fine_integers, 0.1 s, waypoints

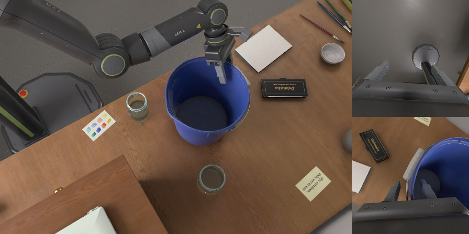R 588 -511 176, 6 -48 -88, -82 -52 23, 52. L 311 320 457, 0 0 -100, 0 -100 0, 110. Camera 187 -844 1053, 20 31 -93, 85 -53 1
58814,-51052,17591,23993,-12399,3928,5165,31064,32037,45746,31411,1,-13,11000

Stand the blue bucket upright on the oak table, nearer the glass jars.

58753,-51081,17642,23937,-12405,4022,5165,31060,32033,45756,31409,1,9,11000
